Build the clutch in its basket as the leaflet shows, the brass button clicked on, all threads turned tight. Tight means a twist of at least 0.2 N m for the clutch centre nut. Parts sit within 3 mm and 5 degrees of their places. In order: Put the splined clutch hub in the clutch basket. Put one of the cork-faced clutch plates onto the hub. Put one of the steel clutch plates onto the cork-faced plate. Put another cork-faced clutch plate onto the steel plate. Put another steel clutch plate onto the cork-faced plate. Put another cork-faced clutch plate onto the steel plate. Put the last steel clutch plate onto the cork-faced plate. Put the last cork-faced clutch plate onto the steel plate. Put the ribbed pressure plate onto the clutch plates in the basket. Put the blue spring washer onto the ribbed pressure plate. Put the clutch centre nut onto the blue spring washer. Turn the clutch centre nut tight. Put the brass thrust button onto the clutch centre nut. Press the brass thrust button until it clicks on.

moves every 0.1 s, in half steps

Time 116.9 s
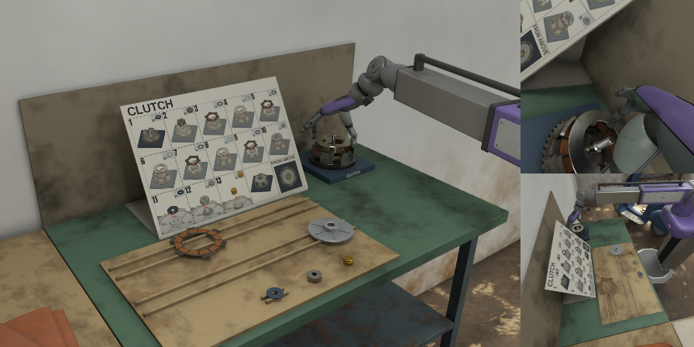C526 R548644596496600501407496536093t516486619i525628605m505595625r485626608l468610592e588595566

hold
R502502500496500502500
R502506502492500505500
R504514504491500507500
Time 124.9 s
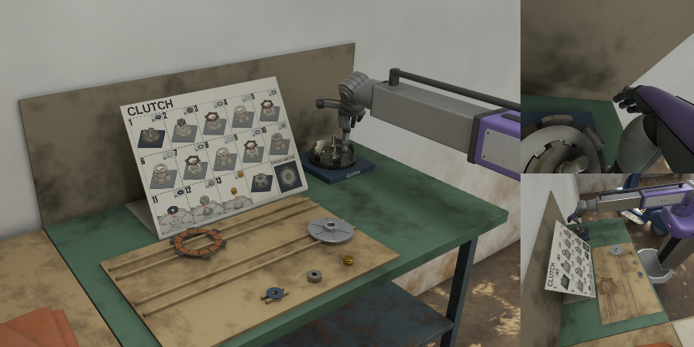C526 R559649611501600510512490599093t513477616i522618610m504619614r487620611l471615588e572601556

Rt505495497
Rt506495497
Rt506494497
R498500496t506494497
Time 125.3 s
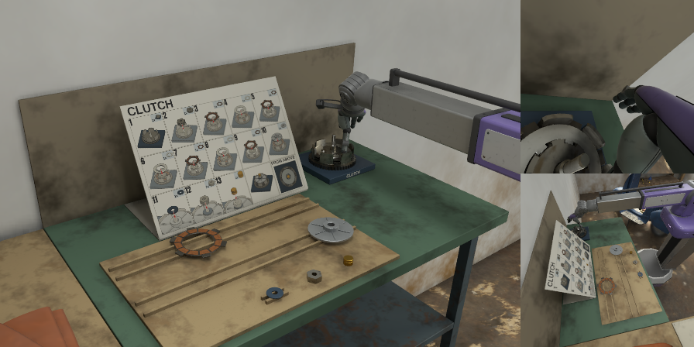C526 R559649610502600510512490599093t514477616i522618610m504619614r487620611l471615588e572601556

Rt506493497
R498492496t507493496
R498478496
R500460496
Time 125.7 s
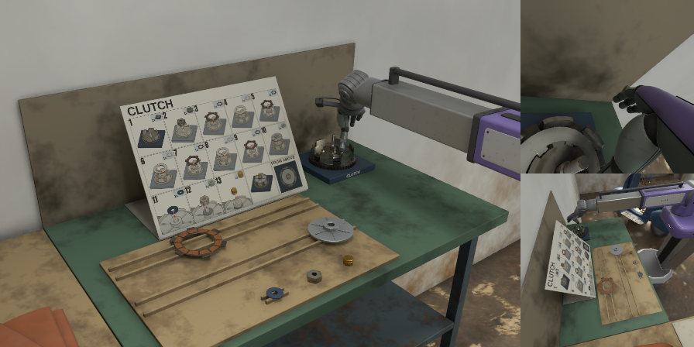C526 R558647610501599510512490599093t520470612i522618610m504619614r487620611l471615588e572600556

R502440498t498502501
R497432488t495505503
R485436473
R476454456
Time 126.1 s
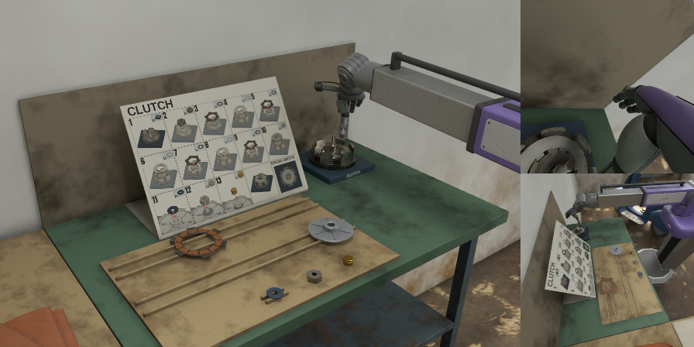C526 R557635607501599511512489599093t516475615i522618610m504619614r487620611l471615588e570590553

R471476449
R471492449
R476498456
R483498470
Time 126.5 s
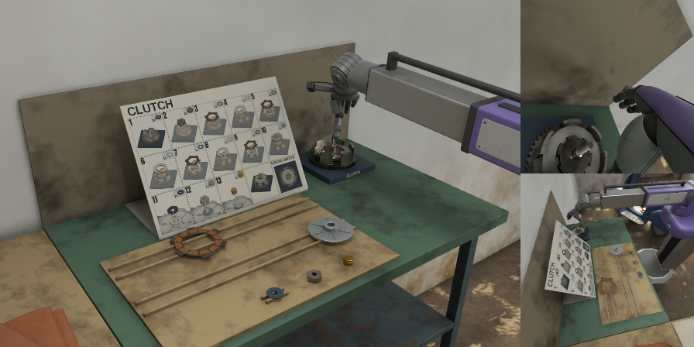C526 R551634598502599511512489599093t515475615i522618610m504619614r487620611l471615588e566588545

hold
hold
hold
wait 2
R514498517
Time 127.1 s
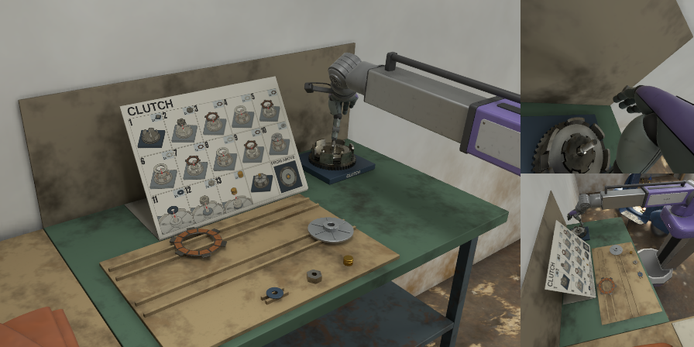C526 R550634597502599511512489599093t515475615i522618610m504619614r487620611l471615588e565588543

R526498536
R540498558
R545502566
R540526556
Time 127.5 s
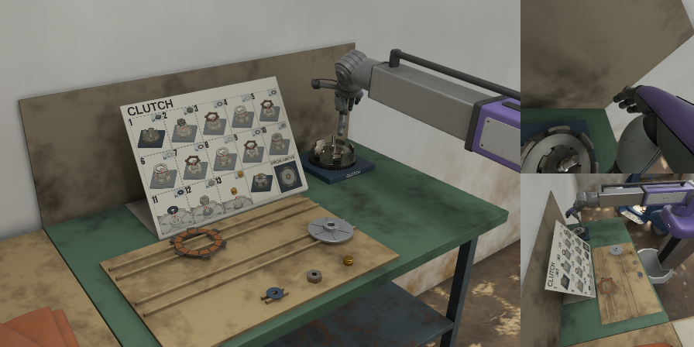C526 R556634607502599510512490599093t515475615i522618610m504619614r487620611l471615588e570588552

R526550536
R513562515
R506556503
R502544498
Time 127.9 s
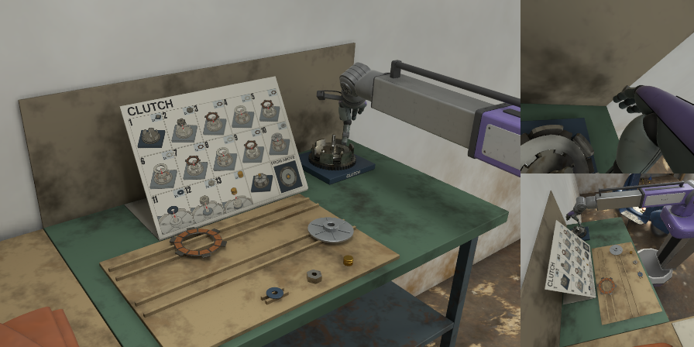C526 R560645612501599510512490599093t515475615i522618610m504619614r487620611l471615588e572597557

R502532498
R502516498
R502506498
Rt500501500
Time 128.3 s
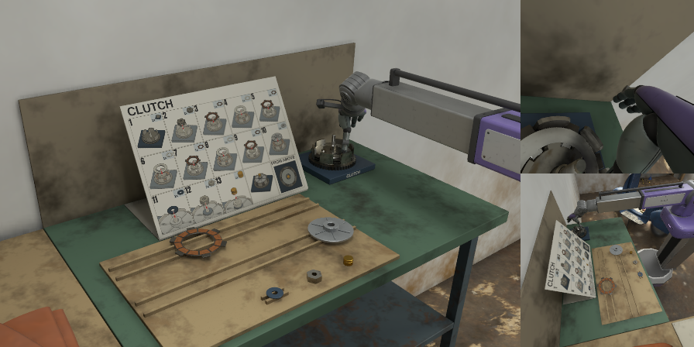C526 R560649611501599510512490599093t515475615i522618610m504619614r487620611l471615588e572601557

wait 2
R502500498
R500498496
R498498496t502500500
R497500494
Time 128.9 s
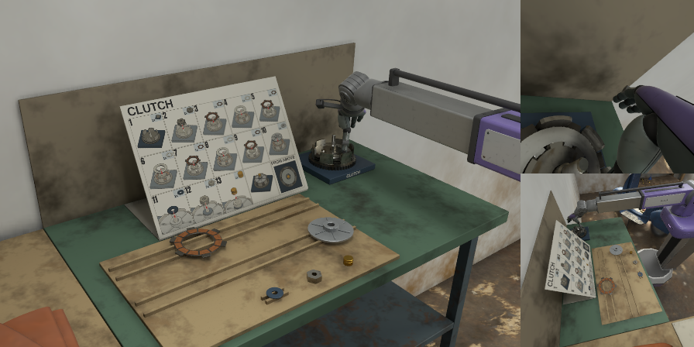C526 R559649611502599510512490599093t513476615i522618610m504619614r487620611l471615588e572601557

R497500494
R497500494t503499500
R497500494
Rt504497499
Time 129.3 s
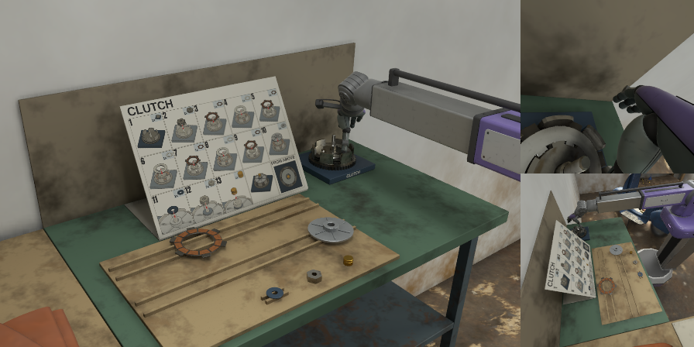C526 R559649611502600510512490599093t513478616i522618610m504619614r487620611l471615588e572601556

Rt505496499
Rt505495498
Rt506495497
hold
R497502494t506494497
Rt507494497
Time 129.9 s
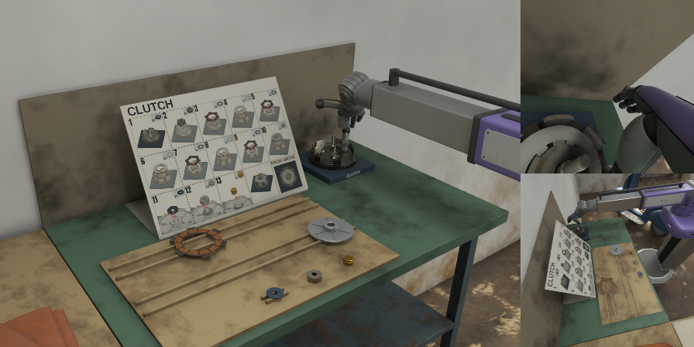C526 R559649610502600510512490599093t513478616i522618610m504619614r487620611l471615588e572601556

Rt507493497
Rt507492496
Rt508492496
Rt508492495
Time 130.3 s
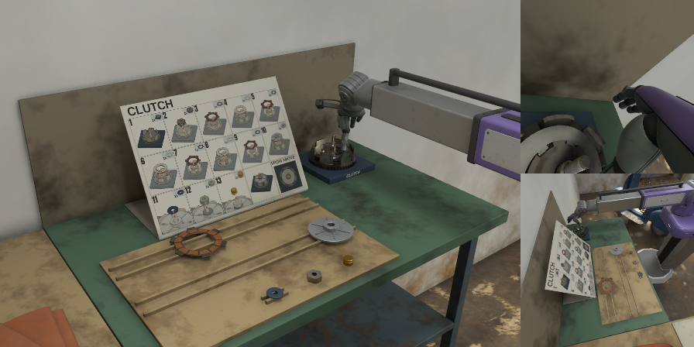C526 R559649610501600510512490599093t514477616i522618610m504619614r487620611l471615588e572601556

R497500494t508491494
R497486494
R497470494t507491494
R498450496
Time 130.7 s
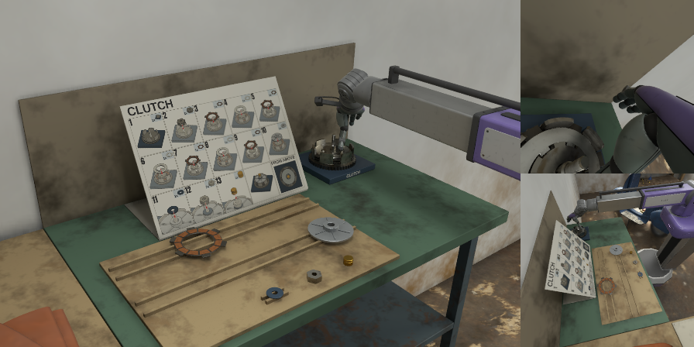C526 R558646610501599510512490599093t521469611i522618610m504619614r487620611l471615588e571599555

R500436496t496503502
R492434483t494506504
R483444466
R475464452t499503501
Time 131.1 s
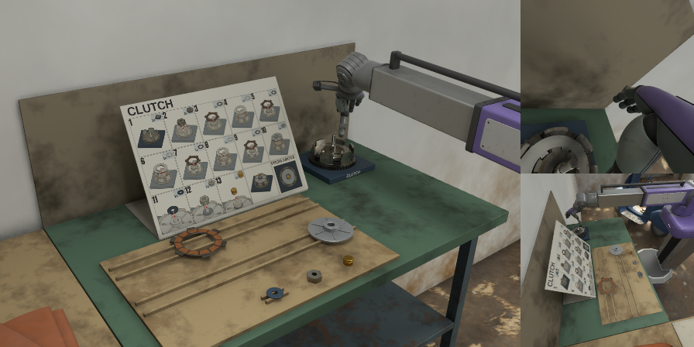C526 R556635606501599511512489599093t515475615i522618610m504619614r487620611l471615588e570590552

R473484448
R473496452
R480498462
R488496477
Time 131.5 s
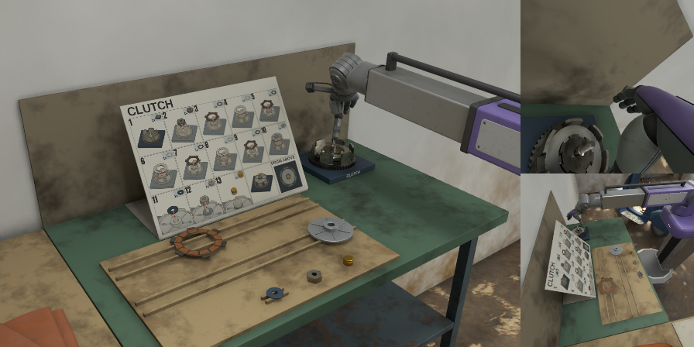C526 R551634597502599511512489599093t515475615i522618610m504619614r487620611l471615588e565588544

R497496490
hold
hold
hold
R501498474498494500500
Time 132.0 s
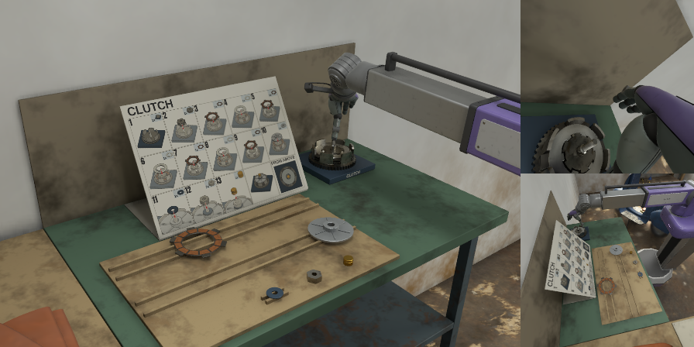C526 R550634597502599511512489599093t515475615i522618610m504619614r487620611l471615588e565588543

R499498446498488500500
R496496416498480500500
R493498402500476500500
R492498392498470498500
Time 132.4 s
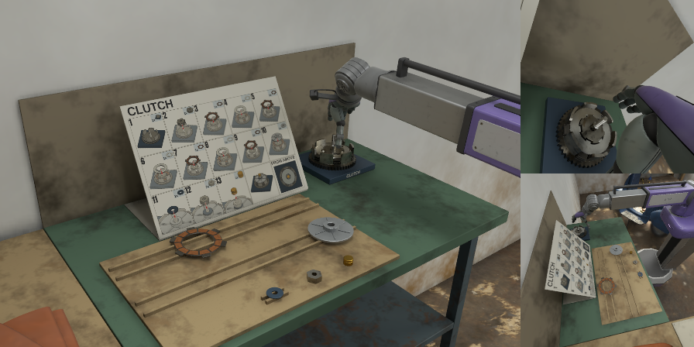C526 R549634581501599510499490599093t515475615i522618610m504619614r487620611l471615588e568588531

R491500386498466498500
R483498387498464498500
R471502390496462498500
R454506398496460498500
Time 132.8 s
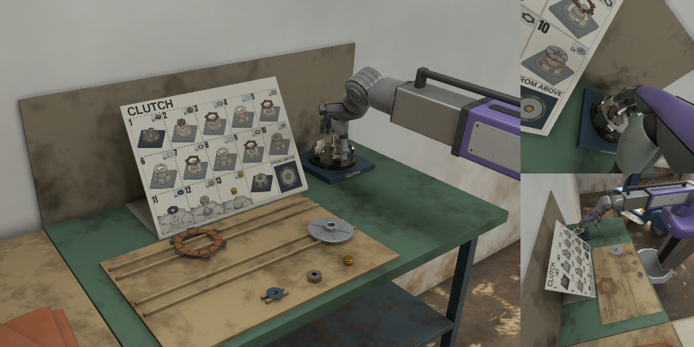C526 R544634559500600509474492596093t515475615i522618610m504619614r487620611l471615588e572588512

R443510409496460498500
R432514420496460498500
R427514429496460500500
R423514433496460500500
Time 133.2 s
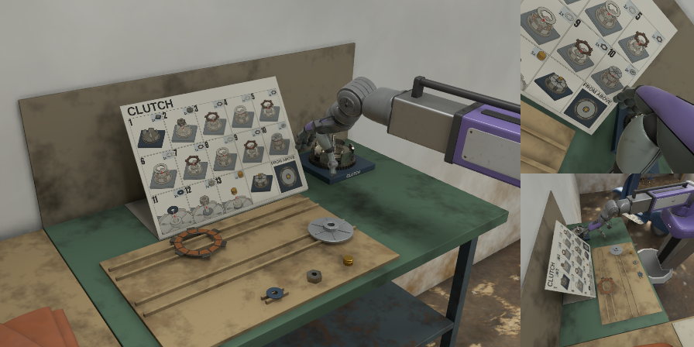C526 R531637544499600507449494586093t515475615i522618610m504619614r487620611l471615588e568590502

R423514435496460500500
R424514437496460498500
R422514437496460498500
R422514437496460498500
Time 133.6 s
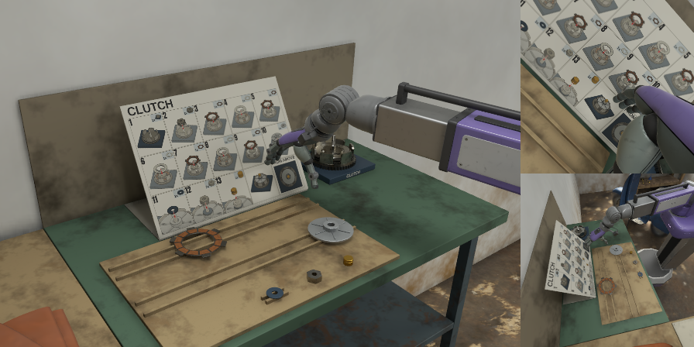C526 R516640531499600505428496570093t515475615i522618610m504619614r487620611l471615588e559591497

R422516437498460500500
R421516435498458500500
R419516434496458500500
R417514434496460498500
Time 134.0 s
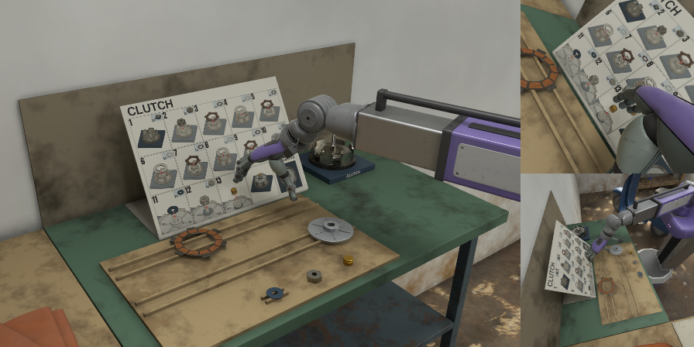C526 R500644519499600503412498548093t515475615i522618610m504619614r487620611l471615588e549594493

R413516432496460498500
R413516430496462500500
R413516430496464500500
R417516432498466500500
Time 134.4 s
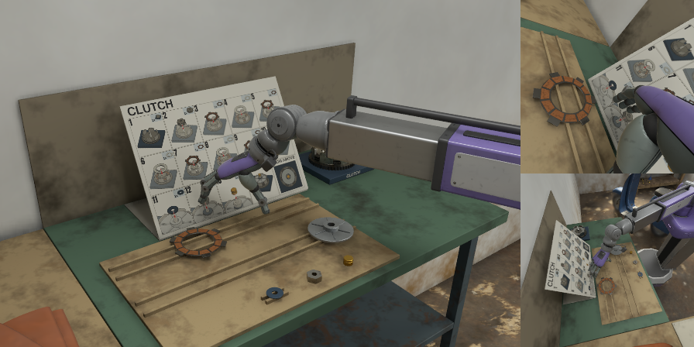C526 R483647505500600501403500524093t515475615i522618610m504619614r487620611l471615588e535596489

R421518435498470498500
R432520440498474500500
R447522449498480500500
R462522458498486500500
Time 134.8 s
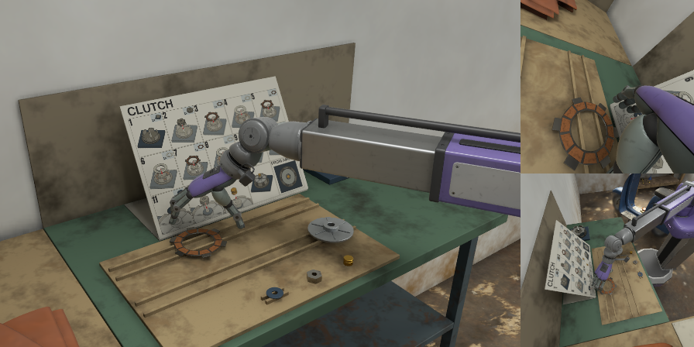C526 R471651494501600501400501508093t515475615i522618610m504619614r487620611l471615588e522599484

R473520466498490500500
R486512481
hold
hold
hold
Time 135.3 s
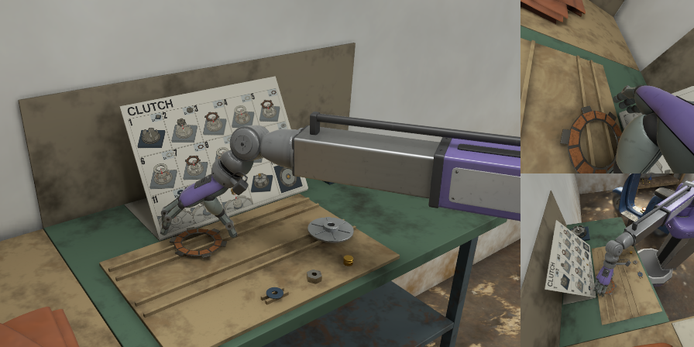C526 R468654491501600500400501505093t515475615i522618610m504619614r487620611l471615588e518602482

hold
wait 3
R502504502
R500512502
R500520502
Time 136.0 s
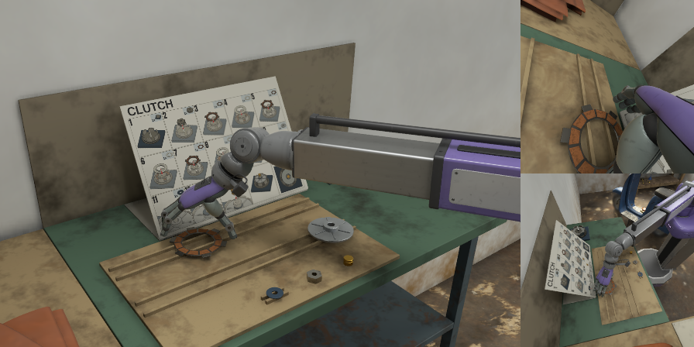C526 R468656491501600500400501505093t515475615i522618610m504619614r487620611l471615588e518603483

R502522500
R504522500
R504518500
R502510500
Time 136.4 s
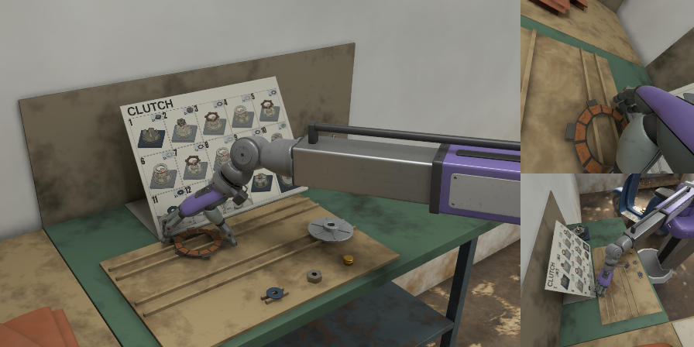C526 R468660491501600500400501505093t515475615i522618610m504619614r487620611l471615588e518607483

hold
R502498500
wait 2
Rt500504501i500497502m500497502r500495503l500496503
Rt500508503i500493505m500493505r500494504l500495504
Rt500505502i500495503m500495503r500494504l500496504
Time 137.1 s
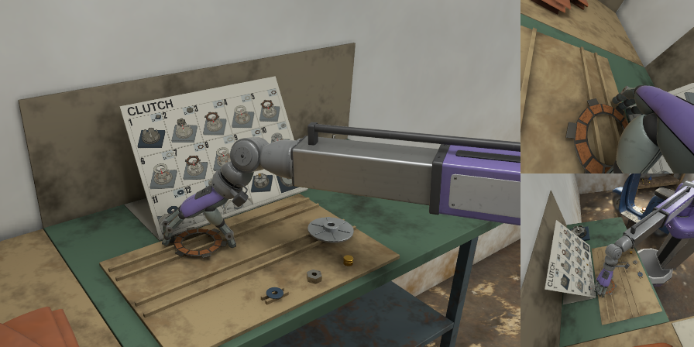C526 R468660491501600500400501505093t515479616i521615612m504616616r487616613l471611591e518608483

Rt500504502i500495503m500495503r500495503l500496503
R502498500t500501501i500499500m500499500r500494503l500494504
Rt500503501i500498501
Rt500506502i500497501m500498500
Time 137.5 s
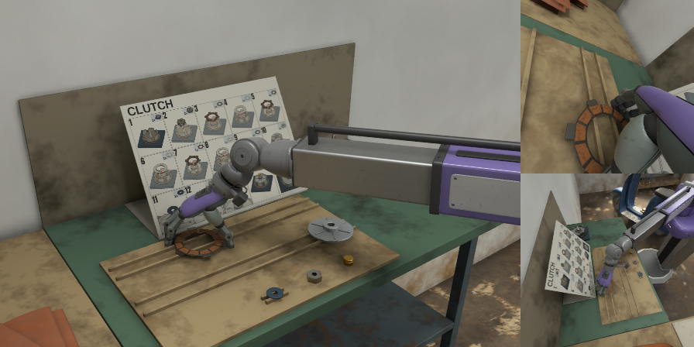C526 R468660491501600500400501505093t515481618i521611614m504614617r487609617l471605595e518608483

Rm500497501
R502498500500498500500t500506502i500496502m500495502r500498501l500499502
Rm500494503
Ri500496502m500493503r500498502l500498502
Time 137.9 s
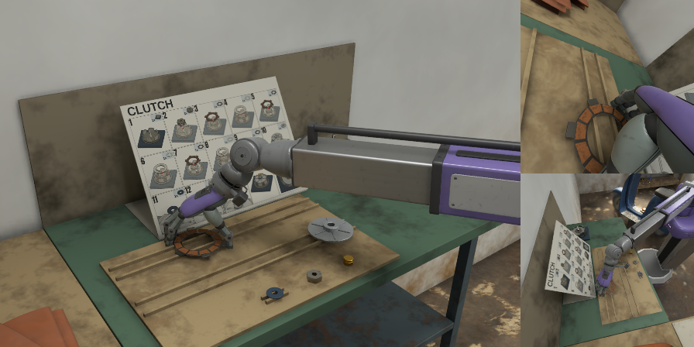C526 R468660491501600500400501504093t516484618i521609616m504615618r487607618l471604597e518608483

Rt499506501
hold
Ri501502499m500492502r500502499l499501499
Rr499502499
Ri503501499r498502499
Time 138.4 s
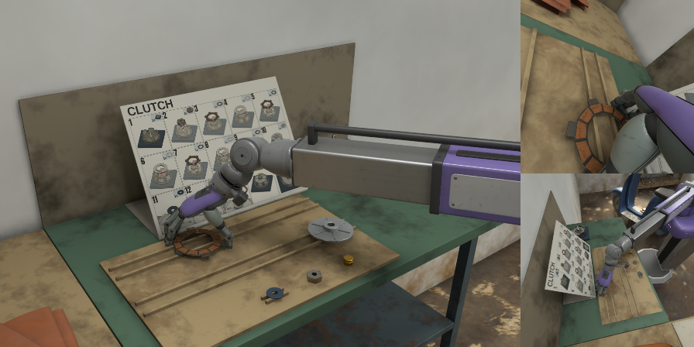C526 R468660491501600500400501504093t516485619i521610615m504615618r487608619l471603597e518608483

Rt499503501i503502499r499502499l499501499
Ri503502499r500502499
Ri502504498r500503499l499501499
Ri501504498r500503498
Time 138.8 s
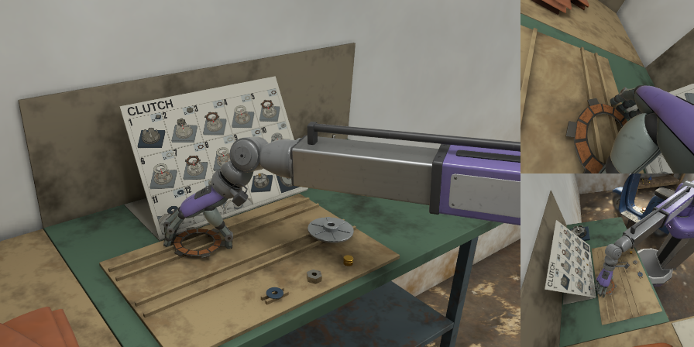C526 R468660491501600500400501504093t515484619i524613614m504615618r486610617l470604597e518608483

Ri500504498l500501499
hold
hold
R502482500t500504501i500508494r500505497l498505496
R502464500t502504501
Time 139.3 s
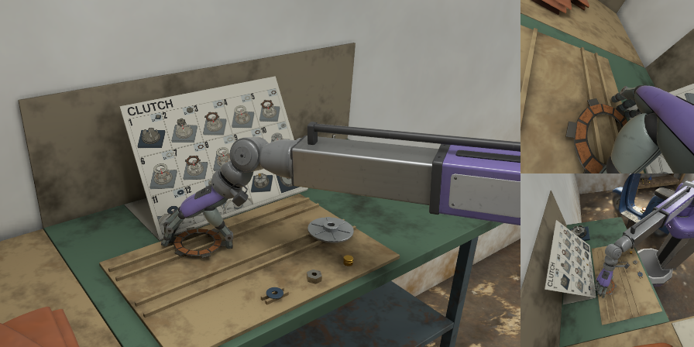C526 R468660491501600500400501504093t516484618i524618611m503614618r486614616l469606595e518607483

R502446500t503504501i500509494r500505497
R504444500t504505502i500508494m500494502r499505497
R502460500t503505502r499505497
R502480500t502505502m501495501r499505497
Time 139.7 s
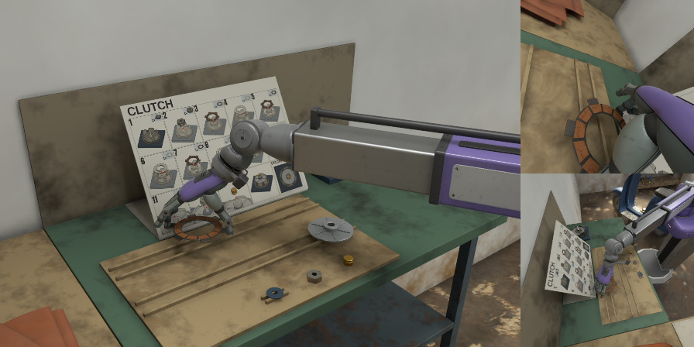C526 R468651491501600500400501504093t520482618i524629602m503613619r485621612l468610593e518599483

hold
hold
hold
R515484511
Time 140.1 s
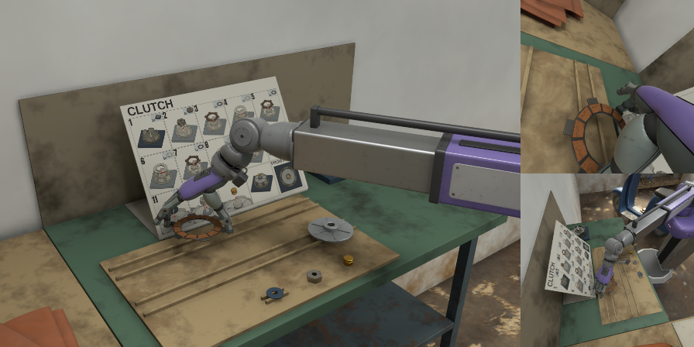C526 R468650491501600500400501504093t521482618i524630602m504613619r485624610l468610593e518599483

R533474525500502500500
R554470543
R570476556500504500500
R583482568500504500500
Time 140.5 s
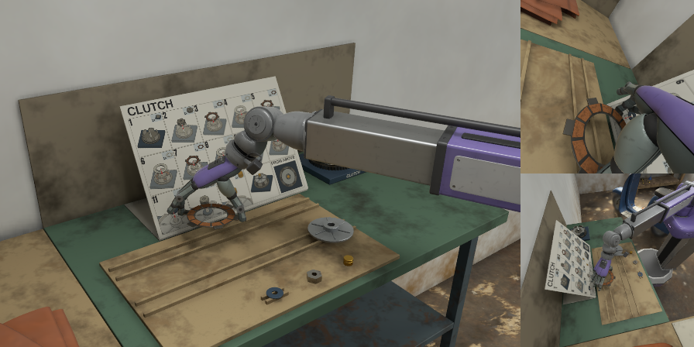C526 R476646498501600500400501506093t521482618i524630602m504613619r485624610l468610593e526595488

R589484572500506500500
R592484573
R592482573502506500500
R592482573502506500500
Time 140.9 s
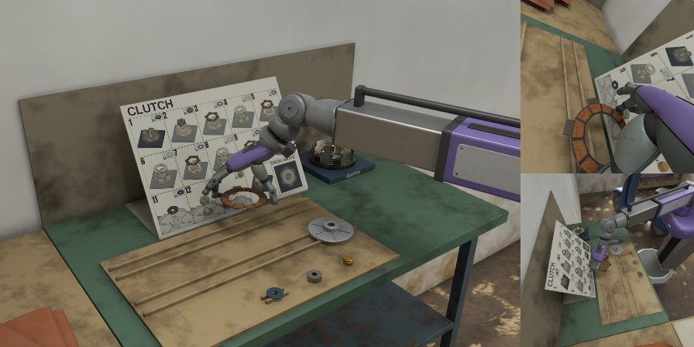C526 R493643512500600500400500509093t521482618i524630602m504613619r485624610l468610593e542593499

R592482575502506500500
R592484573502506498500
R592484575502506498500
R592484575500506498500
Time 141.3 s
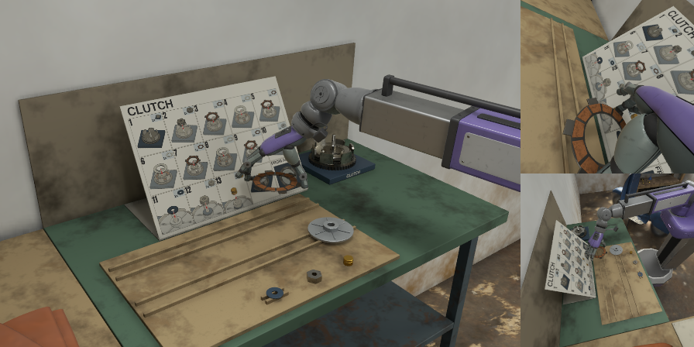C526 R511640527501600501401500513093t521482618i524630602m504613619r485624610l468610593e557591509

R592482573500506500500
R592482573502508500500
R592484573502508500500
R590484576502506498500
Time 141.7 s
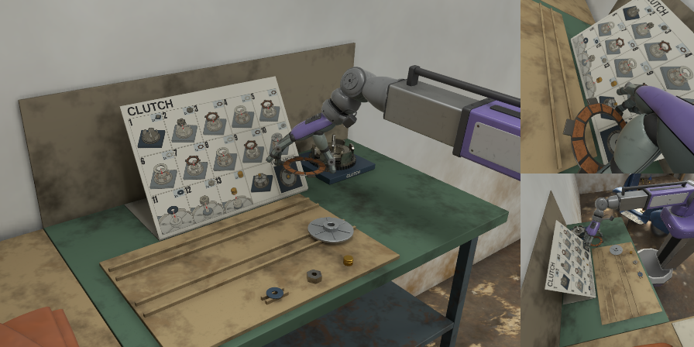C526 R528638541500600501402500518093t521482618i524630602m504613619r485624610l468610593e572589520

R588484578502506500500
R579486585502506500500
R567490594500506500500
R550492604500506498500
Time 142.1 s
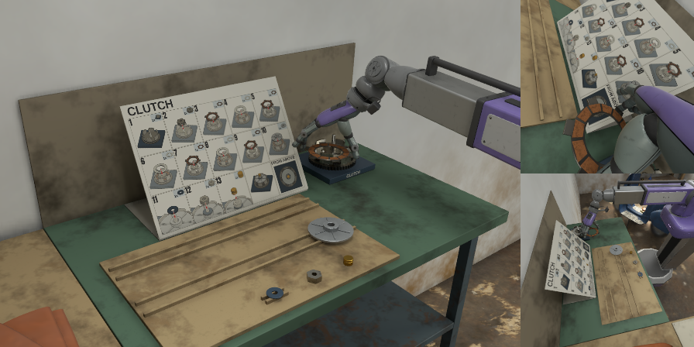C526 R543635558500600502402500521093t521482618i524630602m504613619r485624610l468610593e584587533

R539496611502506498500
R525498614502506500500
R517500613502506500500
R515500609502506500500
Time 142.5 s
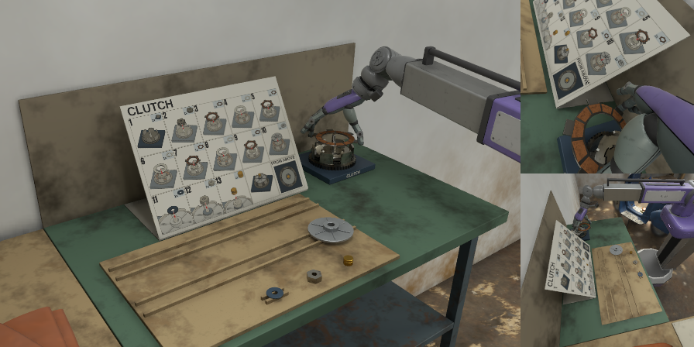C526 R549635580501600502403500525093t521482618i524630602m504613619r485624610l468610593e587586553

R514504599
R509518573
R507536548502502500500
R504542522
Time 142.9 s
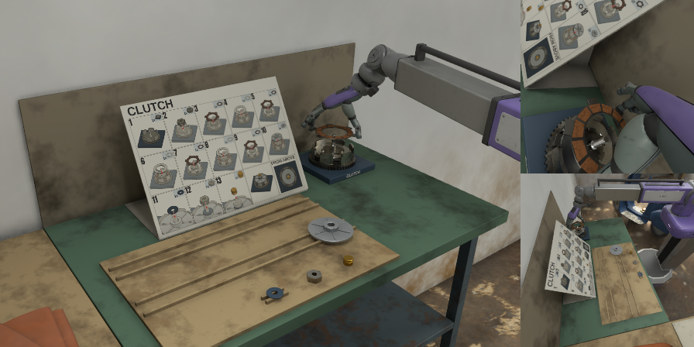C526 R550639596501600502404501527093t521482618i524630602m504613619r485624610l468610593e588589568

R503538508
R502522498
hold
hold
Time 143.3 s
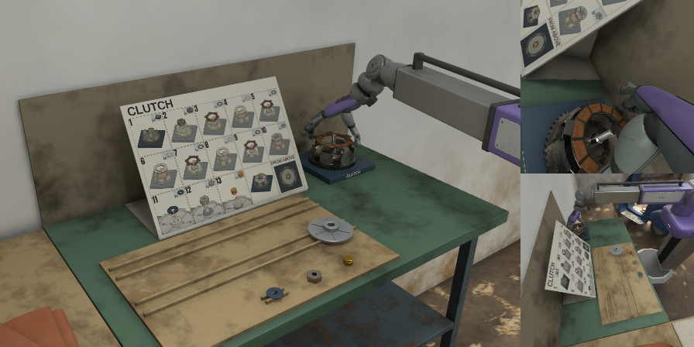C526 R551645597501600503404501527093t521482618i524630602m504613619r485624610l468610593e588594568

hold
hold
hold
R500498498
